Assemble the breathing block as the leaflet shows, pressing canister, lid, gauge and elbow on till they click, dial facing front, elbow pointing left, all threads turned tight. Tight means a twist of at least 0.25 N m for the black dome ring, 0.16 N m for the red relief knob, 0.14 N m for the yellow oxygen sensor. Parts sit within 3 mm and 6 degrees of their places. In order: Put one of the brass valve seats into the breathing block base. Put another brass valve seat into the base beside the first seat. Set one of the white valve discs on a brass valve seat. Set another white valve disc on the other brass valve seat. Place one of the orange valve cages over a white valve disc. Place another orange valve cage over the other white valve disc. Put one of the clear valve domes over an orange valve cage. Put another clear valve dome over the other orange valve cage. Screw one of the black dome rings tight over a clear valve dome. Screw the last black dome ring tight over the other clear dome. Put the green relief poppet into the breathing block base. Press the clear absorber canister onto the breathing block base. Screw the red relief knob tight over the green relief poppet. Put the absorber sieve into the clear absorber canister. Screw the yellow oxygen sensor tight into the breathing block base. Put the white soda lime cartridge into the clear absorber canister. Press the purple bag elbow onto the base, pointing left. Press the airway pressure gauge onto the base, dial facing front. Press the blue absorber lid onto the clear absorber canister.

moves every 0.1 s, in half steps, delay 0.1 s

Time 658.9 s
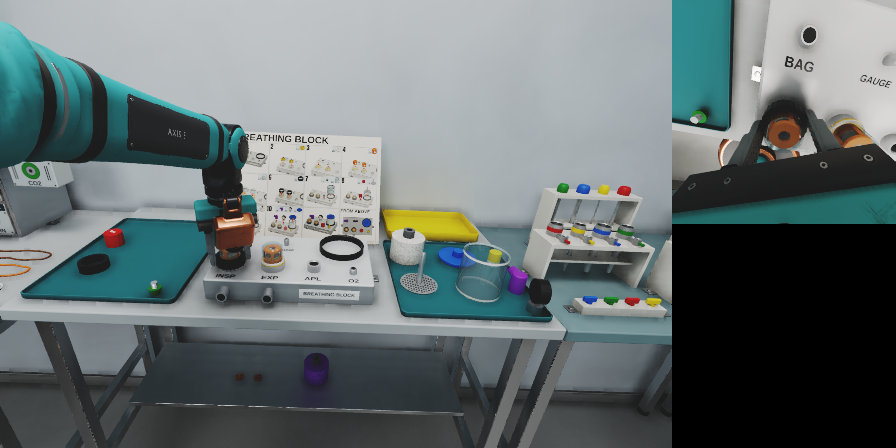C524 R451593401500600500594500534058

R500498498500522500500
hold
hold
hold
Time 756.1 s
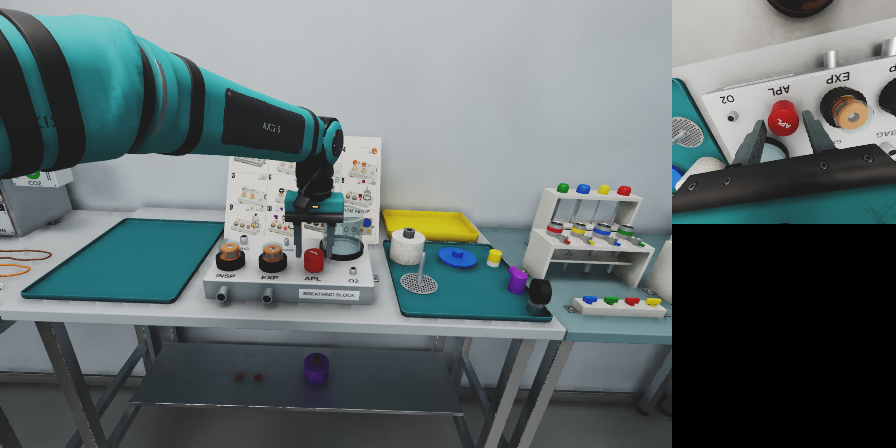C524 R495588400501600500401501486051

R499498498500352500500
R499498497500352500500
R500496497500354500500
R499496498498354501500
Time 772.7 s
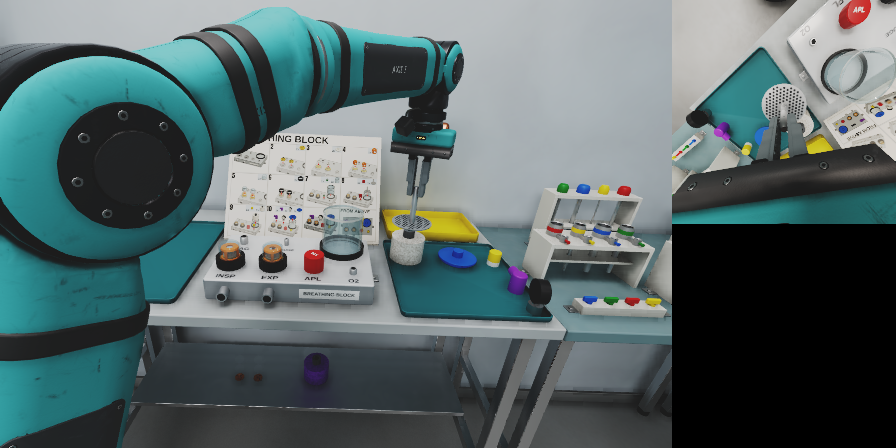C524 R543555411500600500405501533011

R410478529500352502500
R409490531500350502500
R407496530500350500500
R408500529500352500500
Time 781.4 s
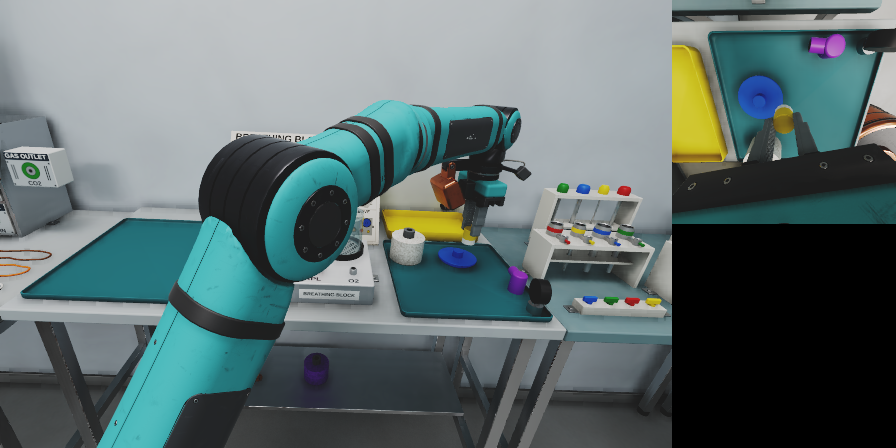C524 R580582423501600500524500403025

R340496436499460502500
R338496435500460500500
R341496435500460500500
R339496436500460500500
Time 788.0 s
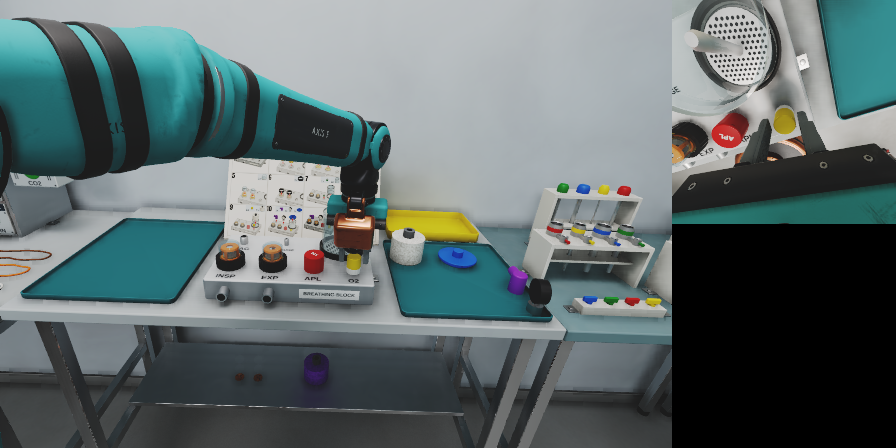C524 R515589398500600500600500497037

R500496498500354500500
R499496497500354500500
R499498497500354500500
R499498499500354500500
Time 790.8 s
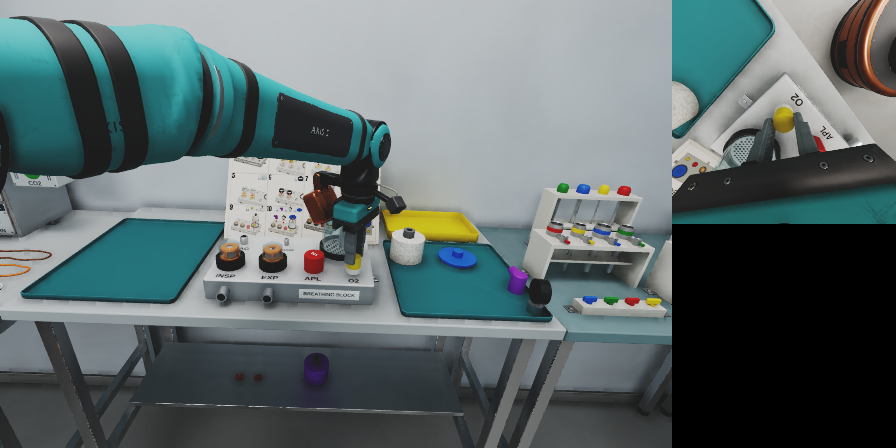C524 R515588398500600500451500413027

R499496498500546500500
R499496498500590500500
R499496498500626500500
R499496498500640500500
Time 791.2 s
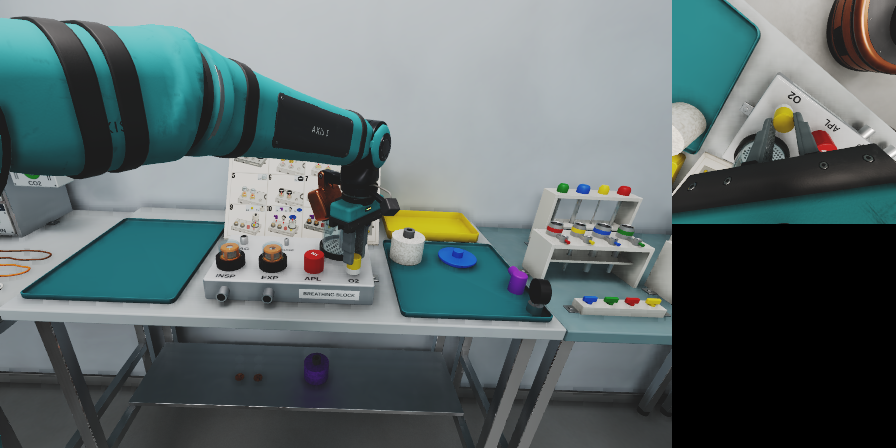C524 R515588398500600500428500430027

R500496497502644501500
R499496497502646501500
R499496498502648501500
R498496498500648500500
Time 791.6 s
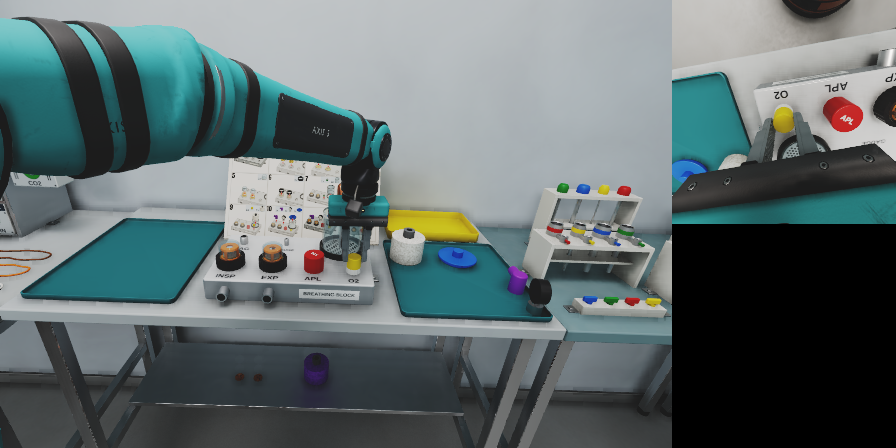C524 R515588398500600500400500503027

R498496498500648500500
R499498498500646500500
R499498498502646499500
R499496499501646499500
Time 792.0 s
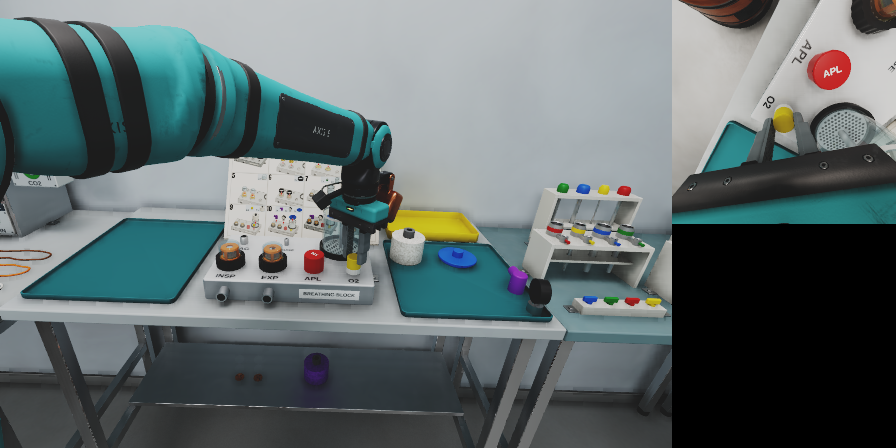C524 R515588398500600500434500575027

R498496499500648500500
R498496499500648500500
R498496500500648500500
R498496500500646500500
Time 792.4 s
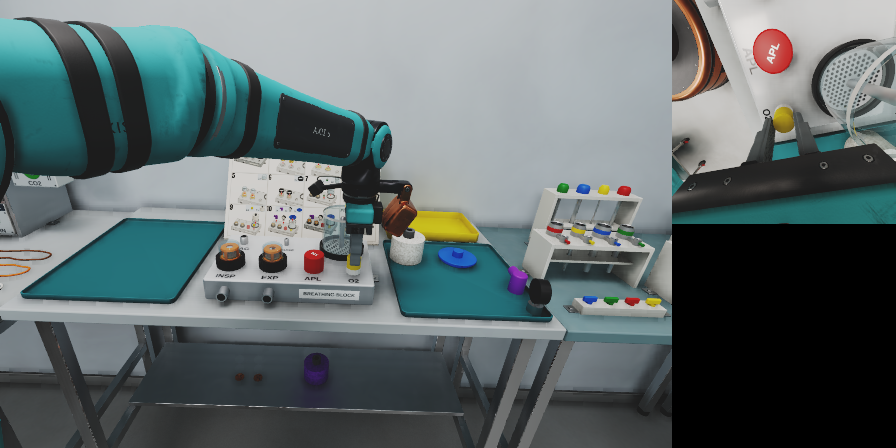C524 R515588398500600500511500599027

R498496498500646500500
R497496499500646500500
R497496500500646500500
R497496500500648500500
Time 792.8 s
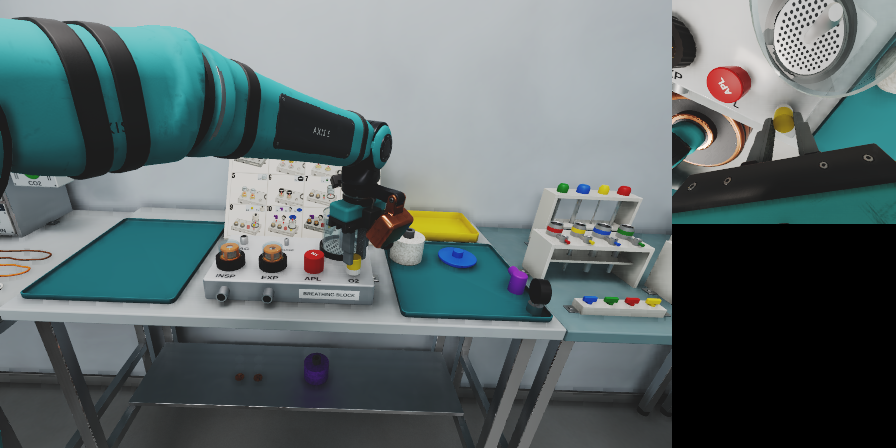C524 R515588398500600500580500560027

R498496499500648500500
R498496499500640500500
R498496500500602500500
hold
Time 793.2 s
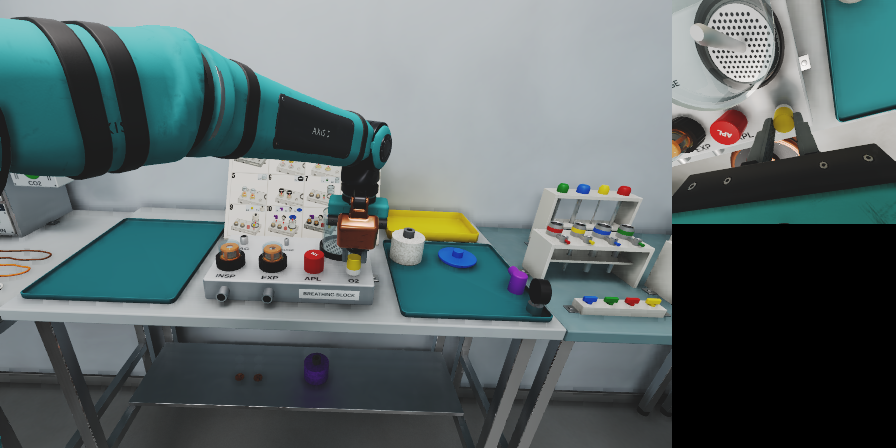C524 R515588398500600500599500485027

hold
hold
hold
hold
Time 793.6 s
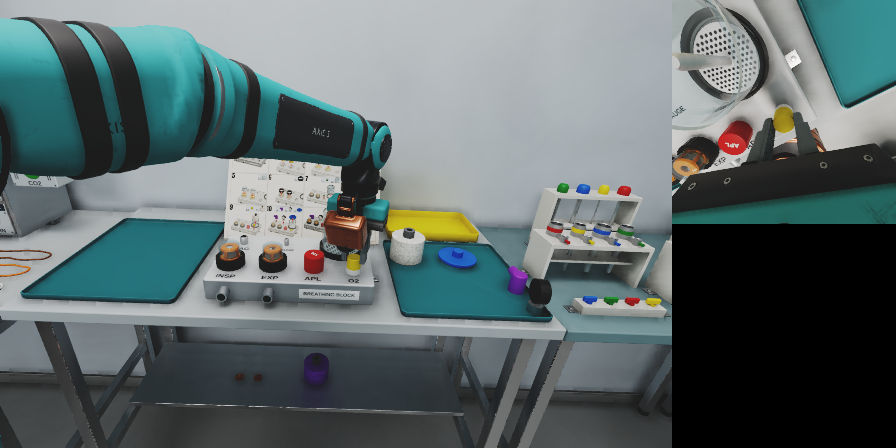C524 R515588398500600500595500469027

R500496500500500500511
hold
hold
hold
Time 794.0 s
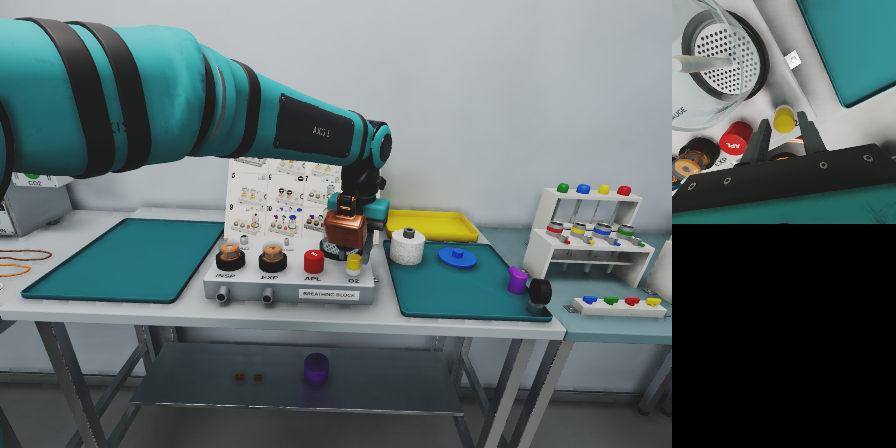C524 R515588398500600500595500469038

R499498498502474499500
R497498499502432499500
R498498499500390500500
R497496496500366500500
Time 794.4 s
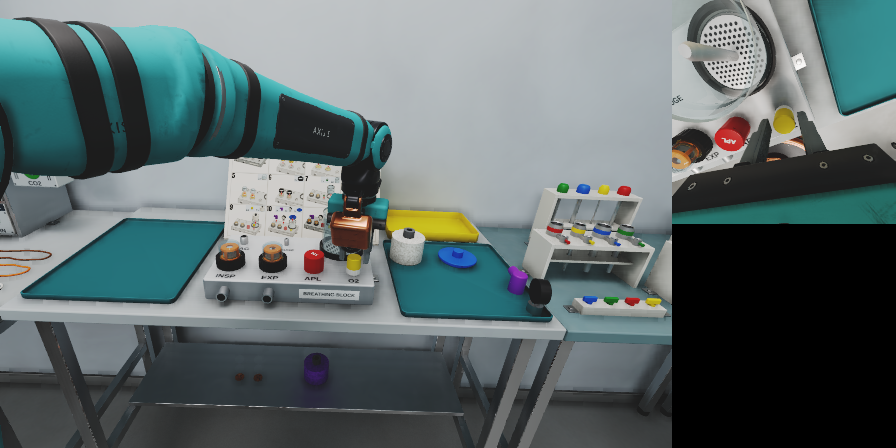C524 R515588398500600500599500488038

R500496496500356500500
R498496498500354498500
R499496497501354498500
R498496499501354498500
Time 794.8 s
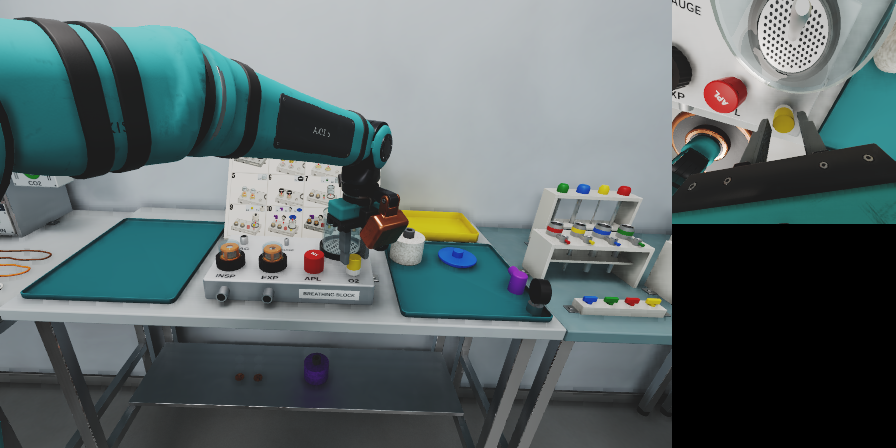C524 R515588398500600500578500562038

R500496497500352500500
R499498498500352500500
R499498498500352500500
R498498498500354500500
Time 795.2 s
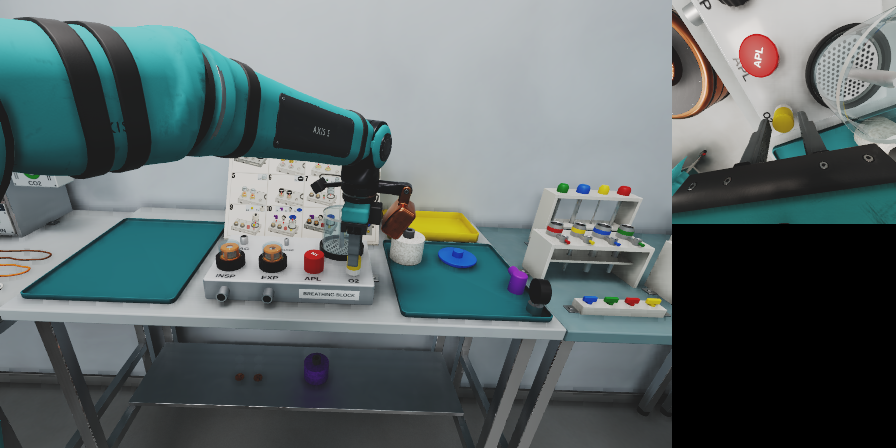C524 R515588398500600500508500600038

R498496496500354500500
R499496498502354500500
R499496497502354501500
R500496497500354500500
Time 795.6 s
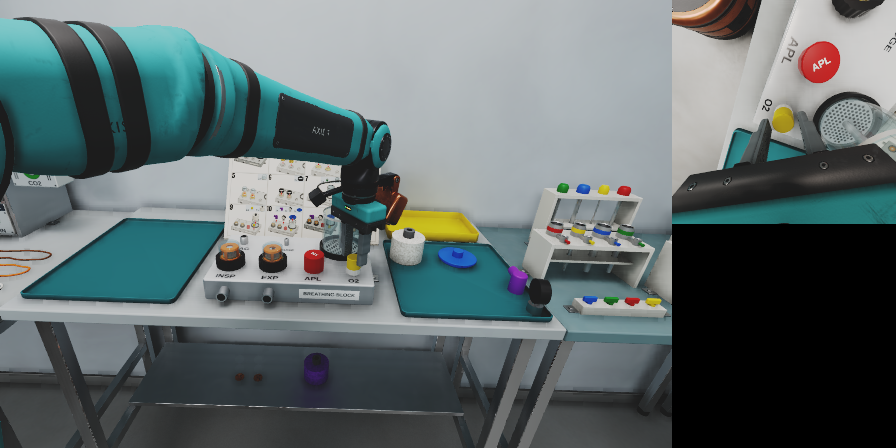C524 R515588398500600500433500574038

R500496497500352500500
R499496498500352500500
R499498498500352500500
R500498498500354500500
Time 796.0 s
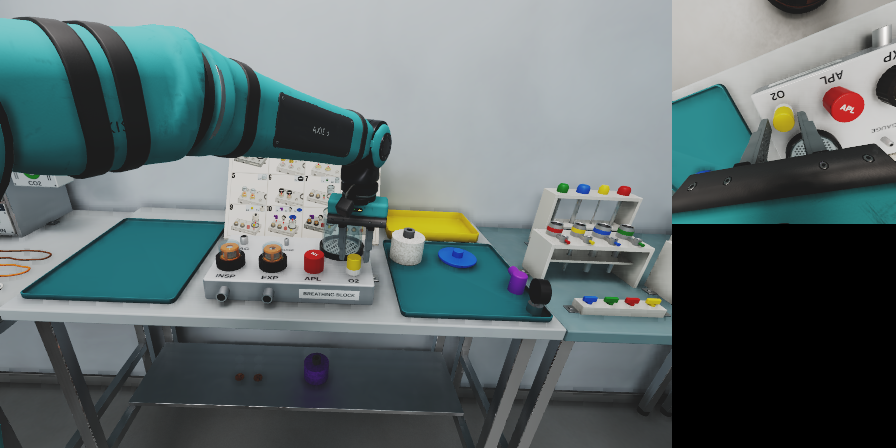C524 R515588398500600500400500501038

R498498498500354500500
R499496498500354500500
R499496497500378500500
R500496497500420500500
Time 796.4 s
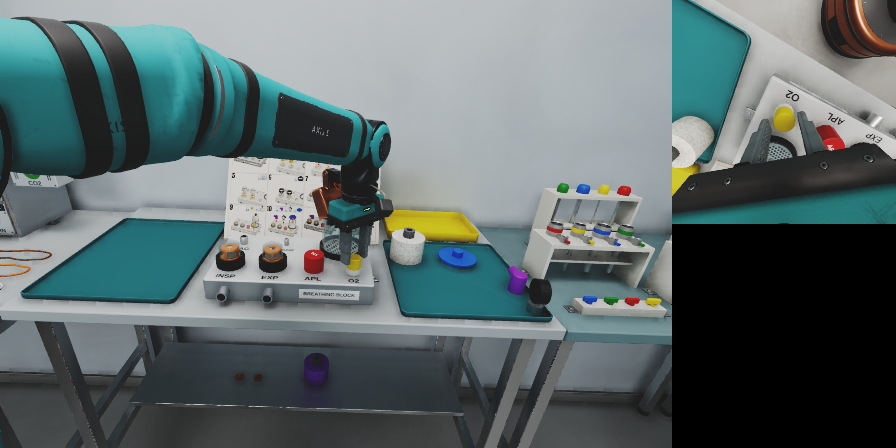C524 R515588398500600500431500428038

hold
hold
hold
hold
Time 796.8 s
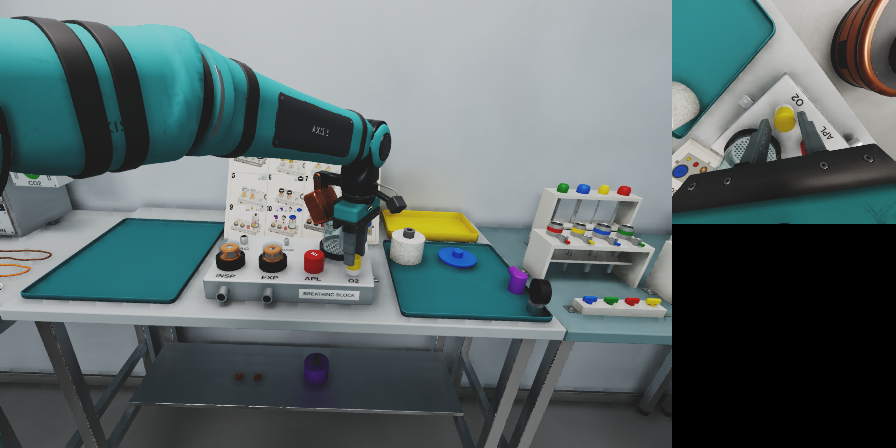C524 R515588398500600500451500413038

R498498497501500502462
hold
R499498498
hold
R499498498500508500500
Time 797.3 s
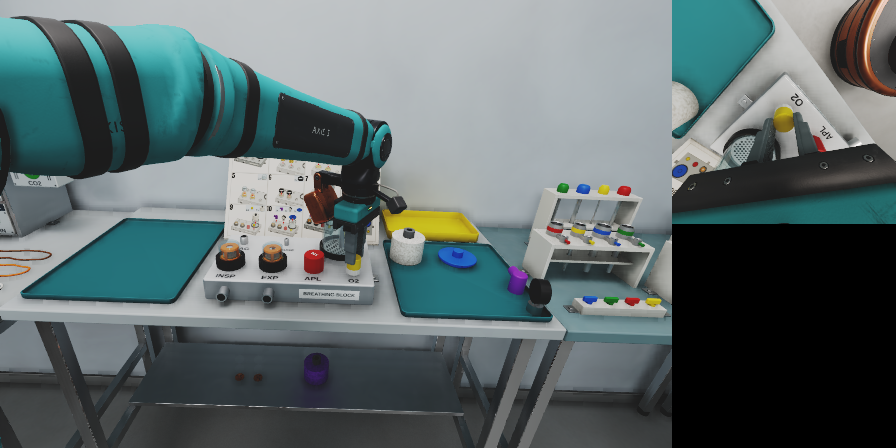C524 R515588398500600500451500413026

R499498498500546500500
R499498498500590500500
R499498498500626500500
R499498498500640500500
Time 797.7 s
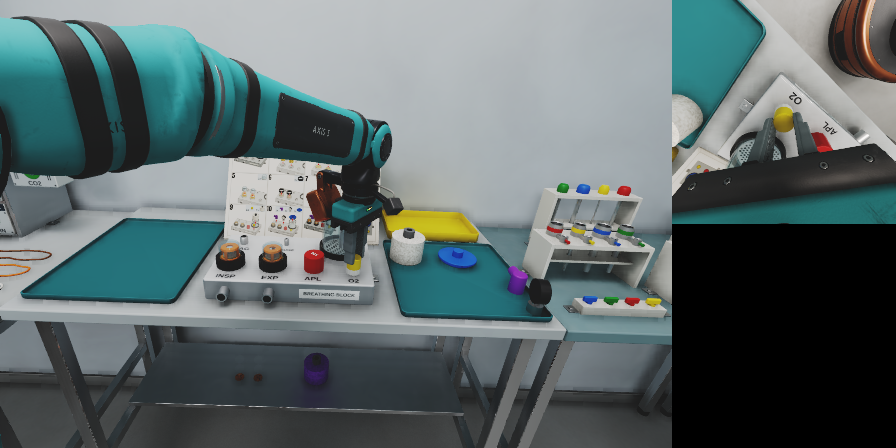C524 R515588398500600500435500424025

R498498499500644500500
R498498499500646500500
R498498499500648500500
R498498498500648500500
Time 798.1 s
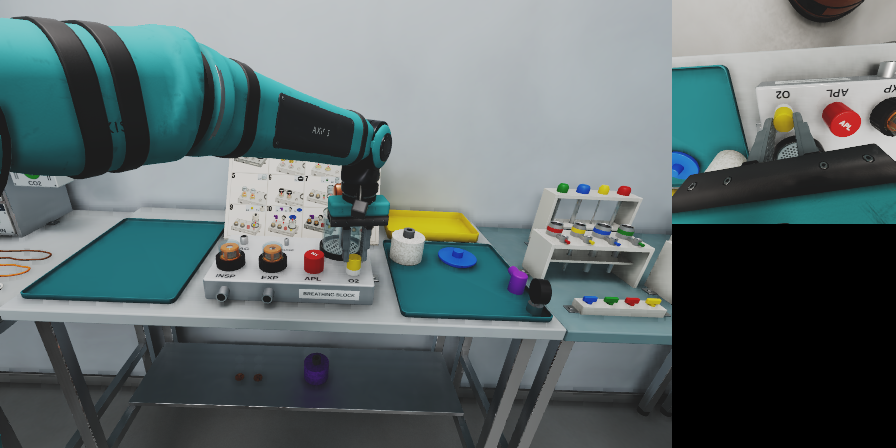C524 R515588398500600500400500493025

R500498498500646500500
R499498498500646500500
R499498498500646500500
R499498499500648500500
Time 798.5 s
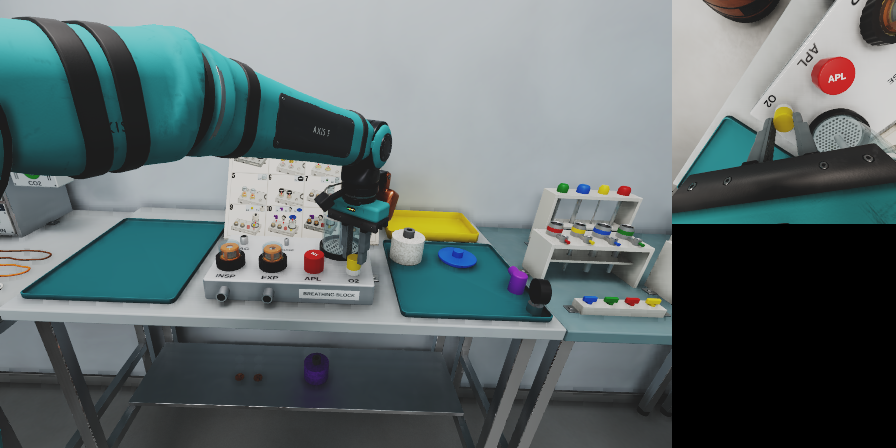C524 R515588398500600500427500568025

R498498499500648500500
R498498499500648500500
R498498500500646500500
R498498500500646500500
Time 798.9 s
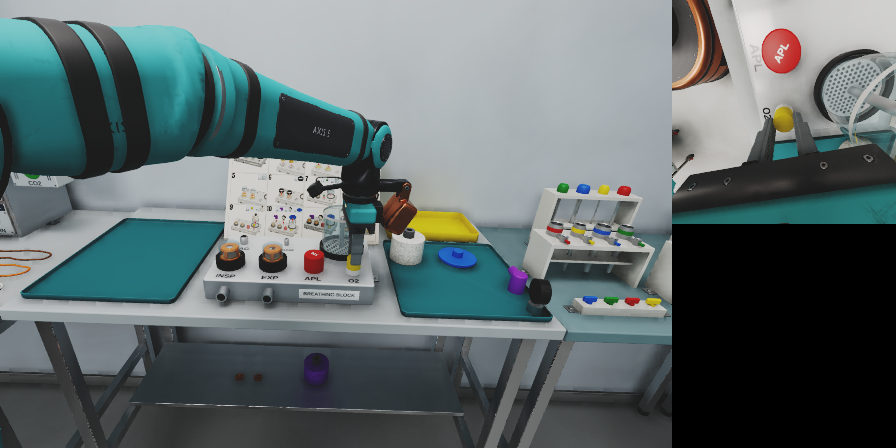C524 R515588398500600500500500600025

R498498498500646500500
R499498498500648500500
R499498498500648500500
R499498499500648500500
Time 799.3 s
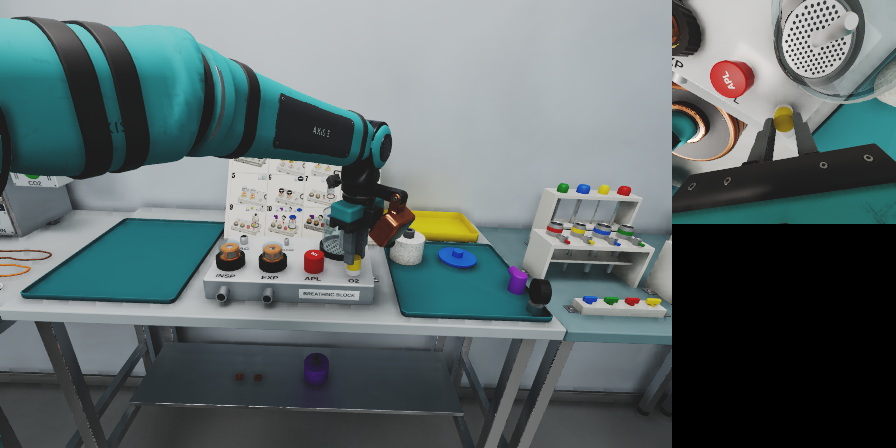C524 R515588398500600500573500568025

R498498499500646500500
R498498499500638500500
R498498500500602500500
hold
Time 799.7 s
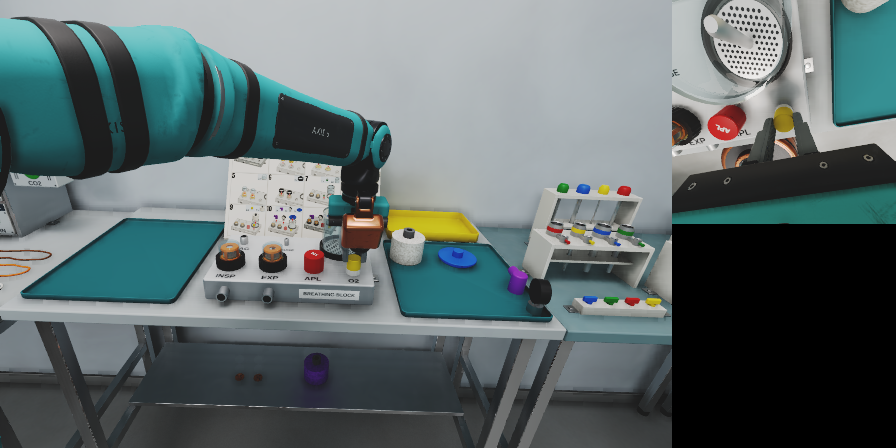C524 R515588398500600500600500494025

hold
hold
hold
hold
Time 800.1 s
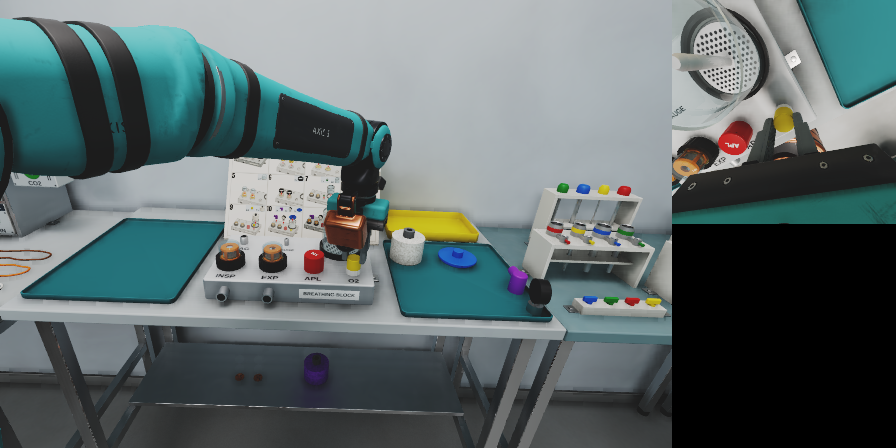C524 R515588398500600500595500469025

R500498500502500499513
hold
hold
R499496496
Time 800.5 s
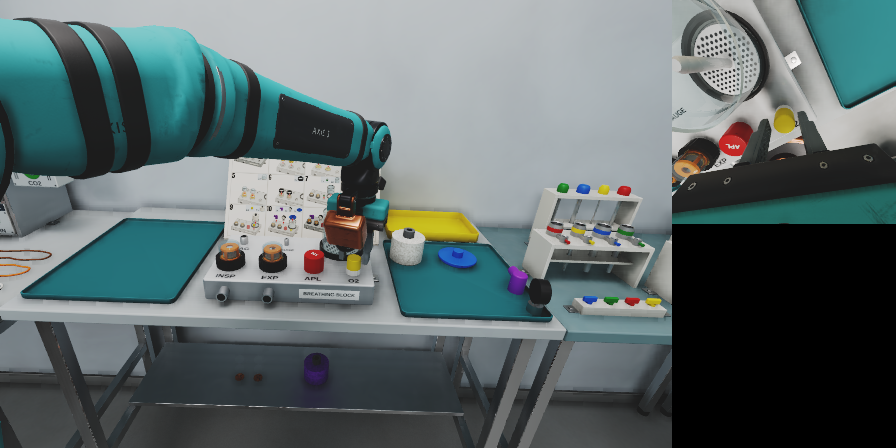C524 R515589398500600500595500469038

R499496496500474500500
R499496496500432500500
R499496498500390500500
R498496498500366500500
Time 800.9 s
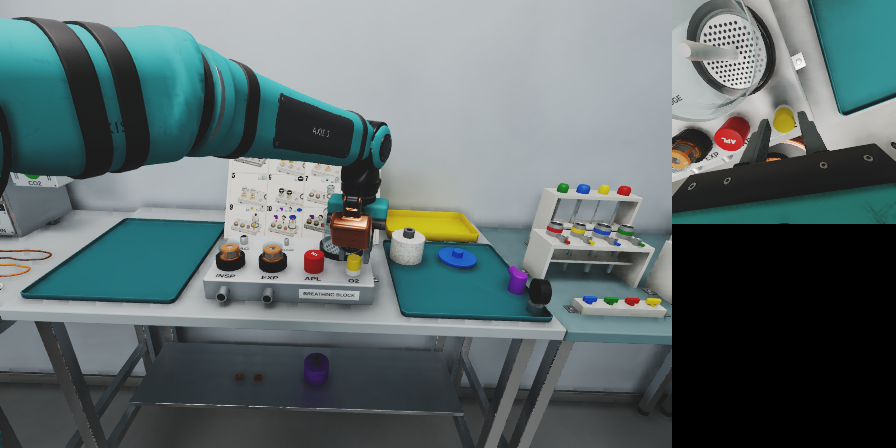C524 R515588398500600500599500488038

R498496498500356500500
R498498498500354500500
R499498497500354500500
R499498497501354498500
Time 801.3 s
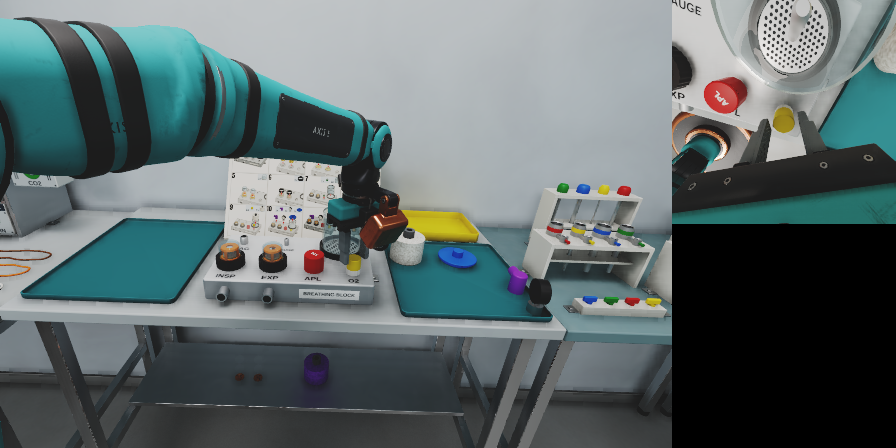C524 R515588398500600500578500562038

R499496499501352499500
R498496497502352499500
R499496498500352500500
R500496498500354500500
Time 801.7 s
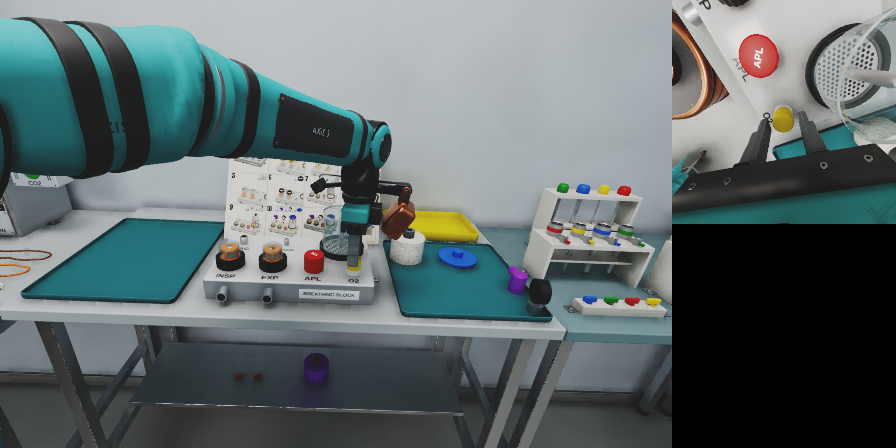C524 R515588398500600500508500600038

R500496498500354500500
R499496498500354500500
R497496497500354500500
R498498496500354500500
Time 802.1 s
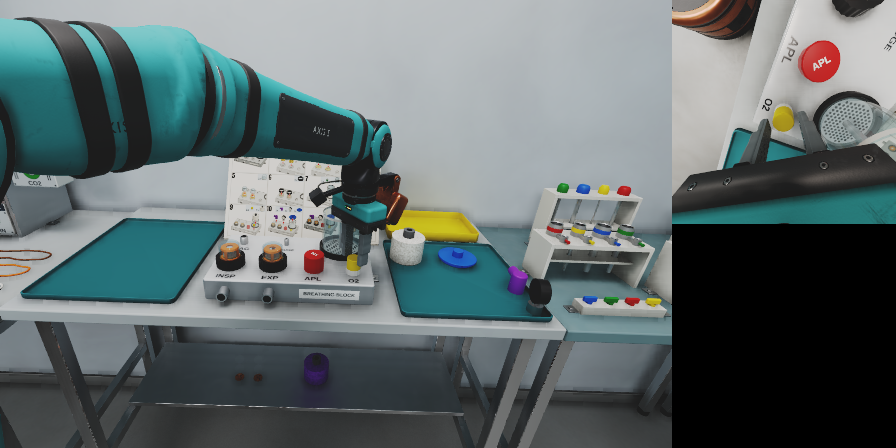C524 R515588398500600500433500574038

R499498499500352500500
R499498498500352500500
R499496498501352502500
R500496498500354502500
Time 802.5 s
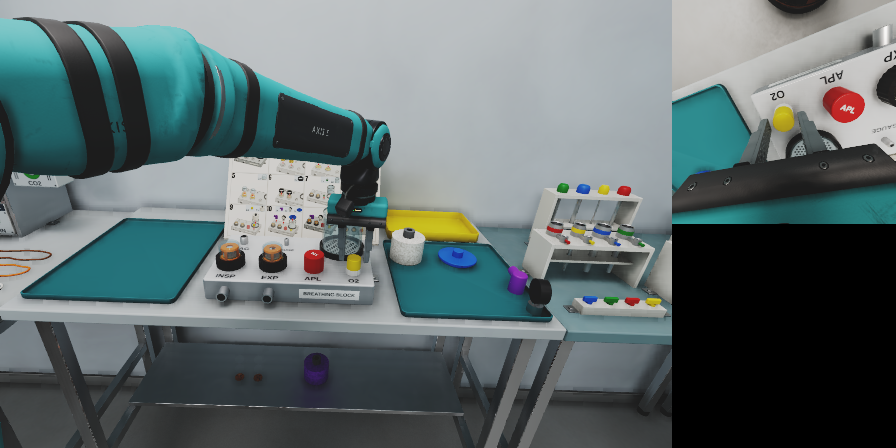C524 R515588398500600499400500501038

R500496498502354500500
R499496498502354501500
R499496497500378500500
R498496496500420500500
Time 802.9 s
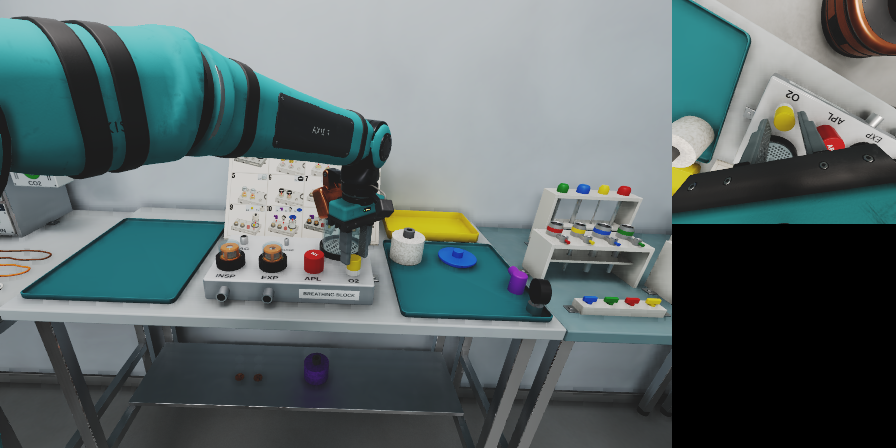C524 R515588398500600500431500428038

R499498498
hold
hold
hold
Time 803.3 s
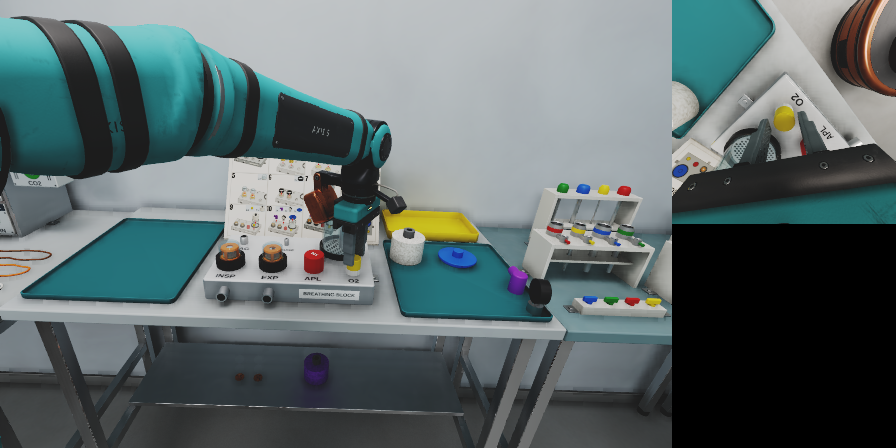C524 R515588398500600500451500413038

R499496498500500500462
hold
hold
hold
R499498498500508500500
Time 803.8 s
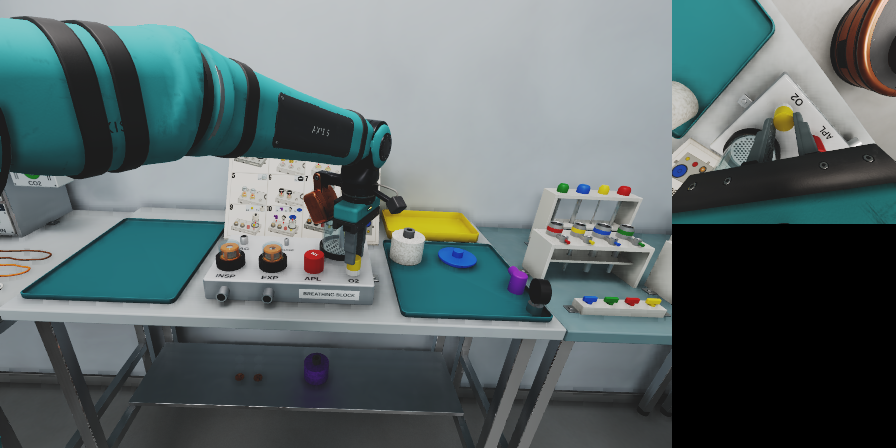C524 R515588398500600500451500413026

R499498498500546500500
R499498498500590500500
R499498498500624500500
R500498497500640500500
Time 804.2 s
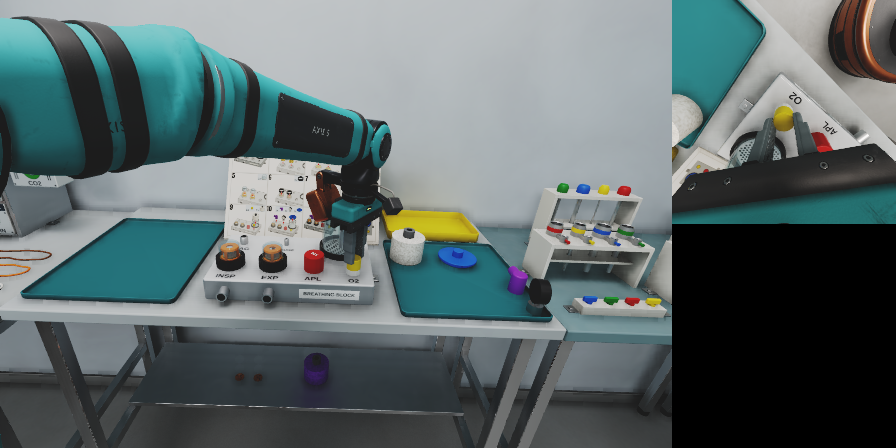C524 R515588398500600500435500424025

R500498497500644500500
R499498497500646500500
R499498498500646500500
R498498498500646500500
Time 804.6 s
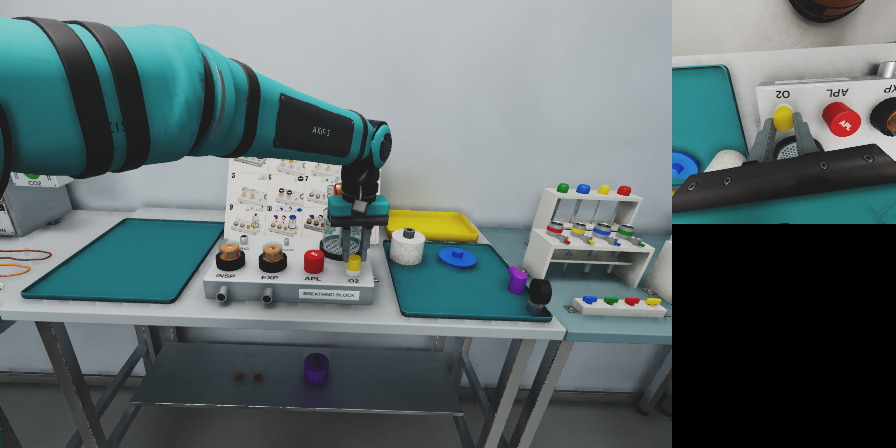C524 R515588398500600500400500493025

R498498498500646500500
R499498498500646500500
R499498498500648500500
R499498499500648500500
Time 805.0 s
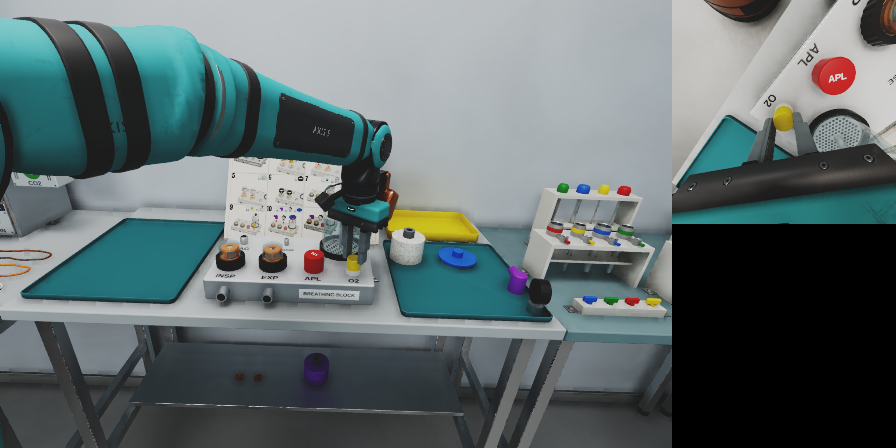C524 R515588398500600500426500567025

R498498499500648500500
R498498499500646500500
R498498500500646500500
R498498498500646500500
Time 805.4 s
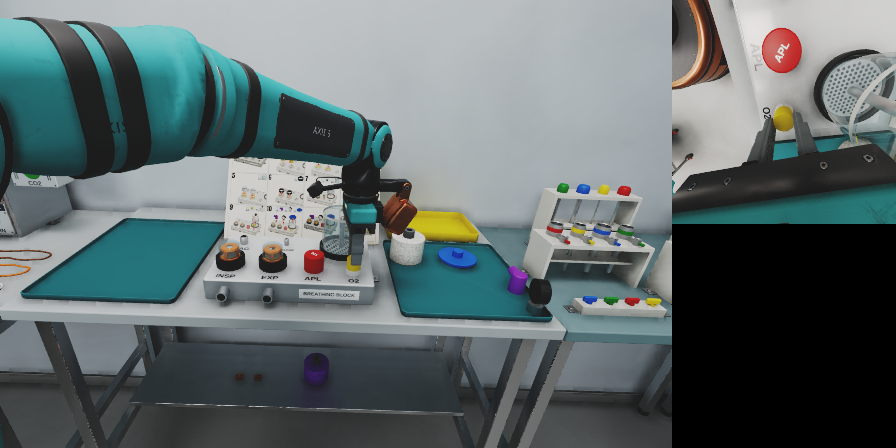C524 R515588398500600500499500600025

R498498498500646500500
R497498499500646500500
R497498499500646500500
R497498500500646500500
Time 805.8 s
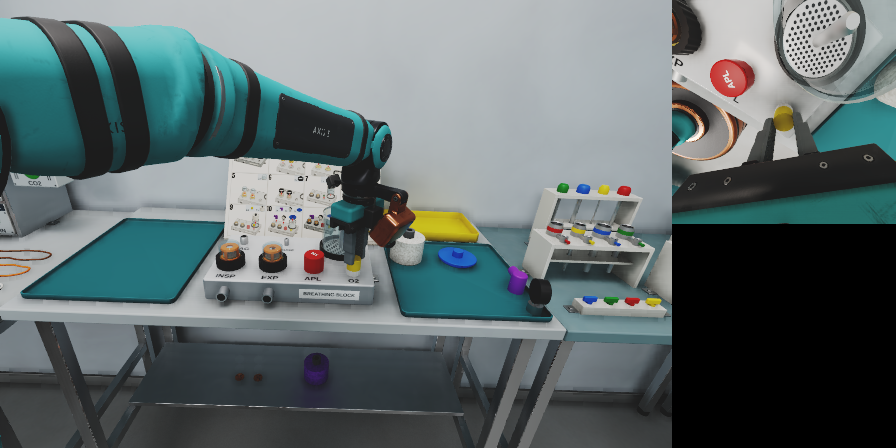C524 R515588398500600500572500569025

R497498501500640500500
R498498499500602500500
R500498500500560500500
hold
